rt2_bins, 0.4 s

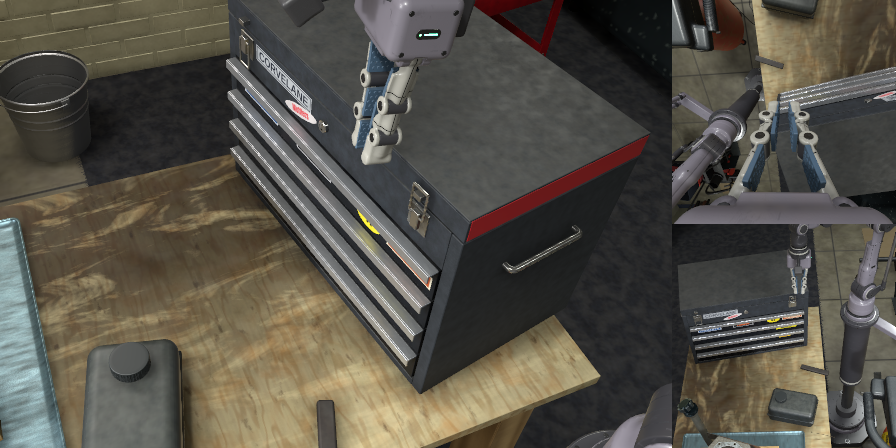R 342 -42 422, 7 8 -99, 65 -76 -1, 11. Camera 223 425 821, 20 -65 -73, -93 -36 7

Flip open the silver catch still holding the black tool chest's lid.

0 111 90 101 130 120 172 228
